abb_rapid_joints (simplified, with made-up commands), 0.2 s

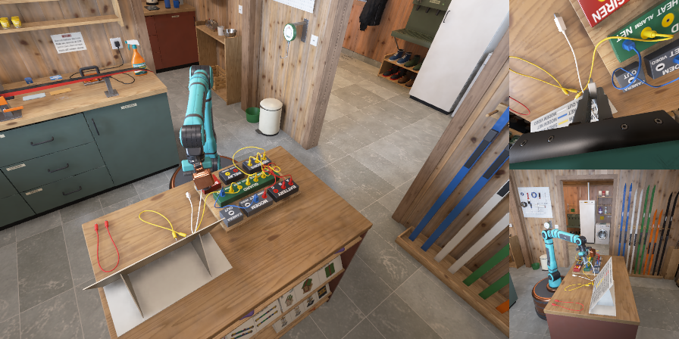R joints 8 -5 98 2 76 -12, 648 -75 173, 20 1 -98, -6 100 0, 12. Base. Camera 1442 -65 979, -71 20 -67, 23 97 4
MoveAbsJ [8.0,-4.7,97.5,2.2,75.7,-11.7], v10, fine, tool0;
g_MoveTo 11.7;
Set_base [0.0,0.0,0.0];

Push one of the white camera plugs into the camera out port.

MoveAbsJ [7.3,-5.6,99.3,13.3,67.0,-35.8], v300, fine, tool0;
g_MoveTo 0.0;
Set_base [0.1,0.1,0.0];
